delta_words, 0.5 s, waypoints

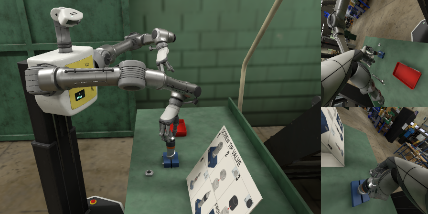R 32 643 1115, 0 100 -1, -62 0 -78, 40, tips 14 22 134, 25 79 136, 7 79 136, -11 44 71. L 34 448 1468, 45 89 -3, 31 -12 94, 104, tips 9 10 133, 26 -112 135, 6 -113 135, -11 -44 71. Base. Camera 784, -1 40 92, 100 2 0

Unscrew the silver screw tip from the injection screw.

R down 1 cw 60 close 1t500500500i500500500r500500501 L right 0t500500500m500500500r500500500 B500500500
